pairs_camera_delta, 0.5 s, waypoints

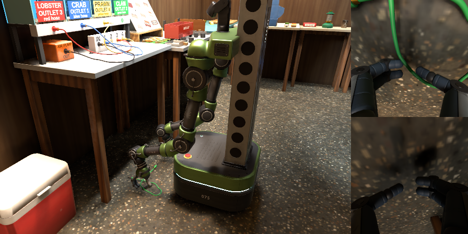R -38 292 1940, 0 79 62, -88 -30 38, 22, tips 0 -20 130, 12 20 130, -12 19 131. L -218 446 1603, -19 94 28, 90 27 -33, 23, tips 0 21 129, 12 -20 131, -12 -19 131. Base. Camera 1108, 1 -91 -42

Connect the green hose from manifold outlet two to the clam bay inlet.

R: position x=+0 y=+0 z=+0 thumb thumb_x=+0 thumb_y=+1 thumb_z=+0 index index_x=+0 index_y=-1 index_z=+0 middle middle_x=+0 middle_y=-1 middle_z=+0 | L: position x=+9 y=-7 z=+16 rotation rx=+0.1 ry=+0.0 rz=+0.0 grip=+1 thumb thumb_x=+0 thumb_y=+0 thumb_z=+0 index index_x=+0 index_y=+0 index_z=+0 middle middle_x=+0 middle_y=-1 middle_z=+0 | base forward=+0 left=+17 turn_left=+0.0
